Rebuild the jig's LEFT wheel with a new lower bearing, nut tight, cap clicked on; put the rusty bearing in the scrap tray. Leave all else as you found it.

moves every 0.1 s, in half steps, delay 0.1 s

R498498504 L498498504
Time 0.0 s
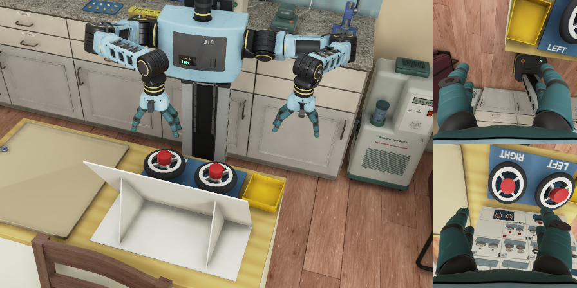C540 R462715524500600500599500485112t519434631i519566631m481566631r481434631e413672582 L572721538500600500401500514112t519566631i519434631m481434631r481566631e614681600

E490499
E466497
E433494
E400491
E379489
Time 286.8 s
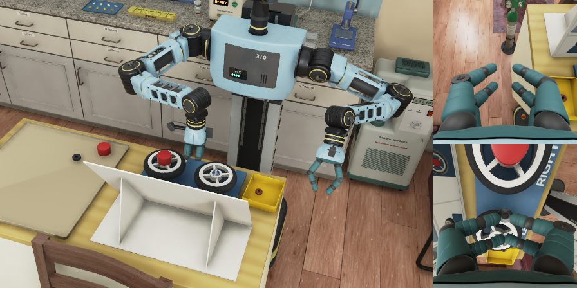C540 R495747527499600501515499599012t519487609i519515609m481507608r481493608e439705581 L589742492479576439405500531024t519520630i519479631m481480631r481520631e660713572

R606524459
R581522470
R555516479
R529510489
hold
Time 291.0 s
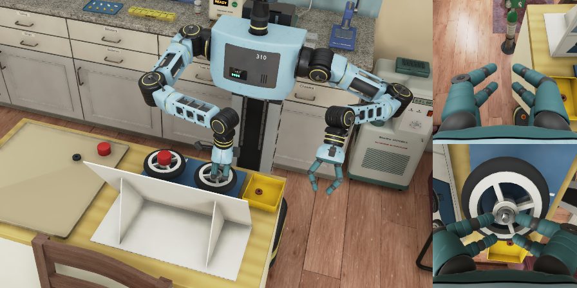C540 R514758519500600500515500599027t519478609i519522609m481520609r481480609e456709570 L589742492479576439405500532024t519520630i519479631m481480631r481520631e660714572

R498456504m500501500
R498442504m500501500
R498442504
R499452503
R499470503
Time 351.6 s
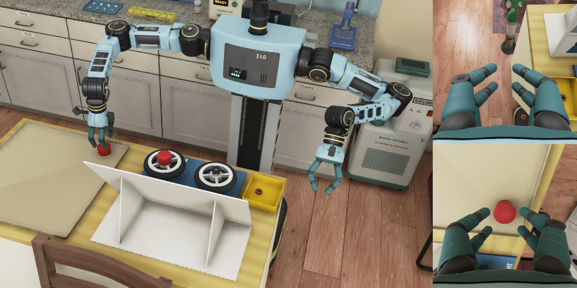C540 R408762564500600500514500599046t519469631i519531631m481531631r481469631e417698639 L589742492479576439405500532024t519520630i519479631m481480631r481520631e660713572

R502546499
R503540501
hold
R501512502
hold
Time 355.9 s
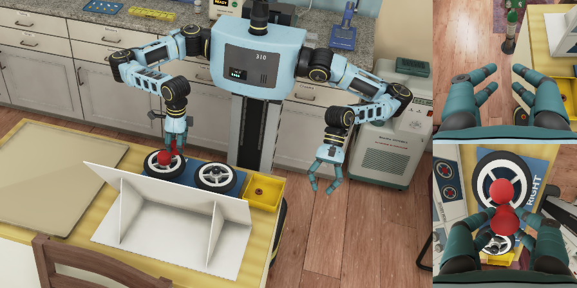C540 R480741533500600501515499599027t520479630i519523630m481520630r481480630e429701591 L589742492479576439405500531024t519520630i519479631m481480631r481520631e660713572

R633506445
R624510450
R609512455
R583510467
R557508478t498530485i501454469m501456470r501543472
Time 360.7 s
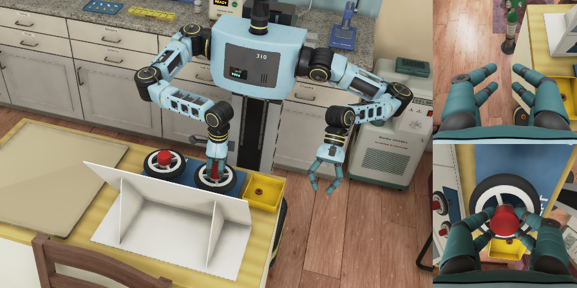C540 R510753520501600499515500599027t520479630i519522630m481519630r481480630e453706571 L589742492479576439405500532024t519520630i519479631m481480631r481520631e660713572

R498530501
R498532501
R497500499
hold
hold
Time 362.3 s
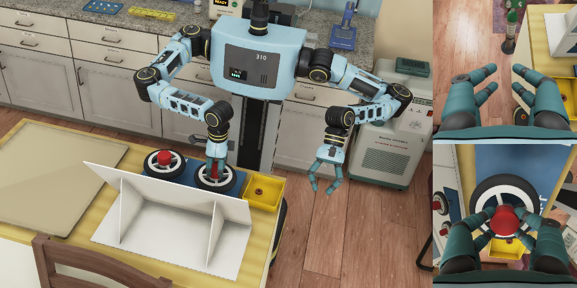C540 R510752520501600500515500599028t520479630i519523630m481519630r481480630e452706571 L589742492479576439405500532024t519520630i519479631m481480631r481520631e660714572

hold
R499496503
Rt499524490i500463481m500465480r500535481
R499500503t500509498i500486496m500487496r500513496
R499504503t500499500i500501500m500501500r500499500
Rt500497500i500503500m500503500r500497500
Rt500495500i500504500m500504500r500496500
Rt499492500i500507500m500509500r500491500
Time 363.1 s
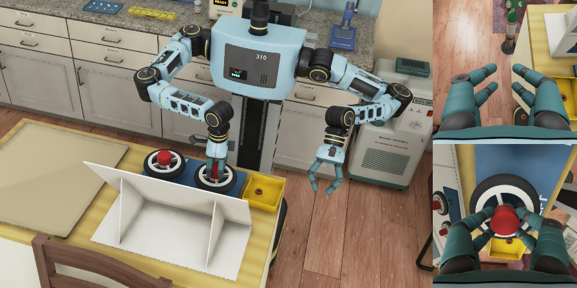C540 R510753520501600500515500599034t520476630i519526631m481522631r481477630e453706571 L589742492479576439405500532024t519520630i519479631m481480631r481520631e660714572

Rt499491501i500507500m500511500r500490500
Rt498495501i500504500m500507500
Rr500497500
Rt499501500
Rt500501500
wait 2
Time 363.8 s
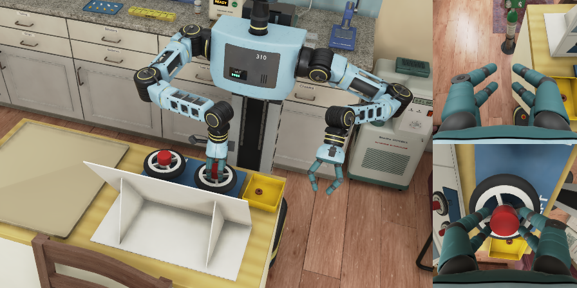C540 R510753520501600500515500599047t519469631i519532631m481531631r481468630e453706571 L589742492479576439405500532024t519520630i519479631m481480631r481520631e660714572

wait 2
R499496503
R499488503
R499472503
R498454504
R498438504
R499430503
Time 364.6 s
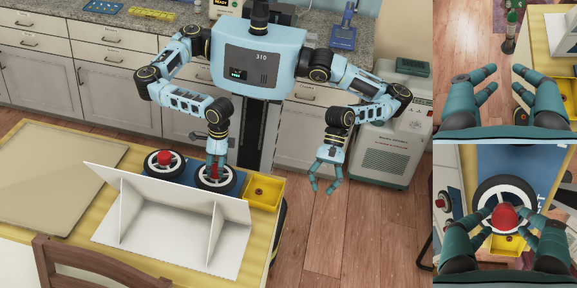C540 R510749520501600500515500599047t519469631i519532631m481531631r481468630e453704571 L589742492479576439405500532024t519520630i519479631m481480631r481520631e660714572

R499434503
R499448503e506466494
R498464501
hold
hold
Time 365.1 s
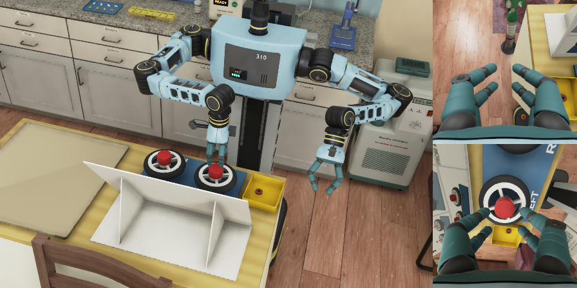C540 R510738520500600500515500599047t519469631i519532631m481531631r481468630e453698570 L589742492479576439405500532024t519520630i519479631m481480631r481520631e660714572

hold
hold
hold
hold
hold
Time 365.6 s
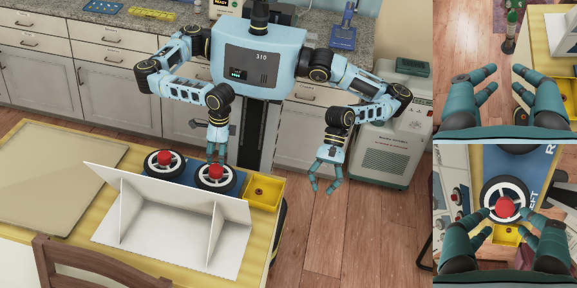C540 R510737520500600500515500599047t519469631i519532631m481531631r481468630e453697570 L589742492479576439405500532024t519520630i519479631m481480631r481520631e660714572

hold
hold
hold
hold
hold
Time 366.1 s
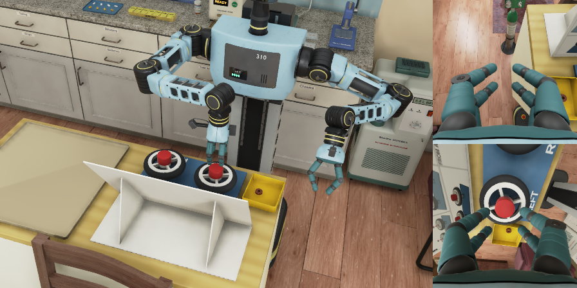C540 R510737520500600500515500599047t519469631i519532631m481531631r481468630e453697570 L589742492479576439405500532024t519520630i519479631m481480631r481520631e660714572

done
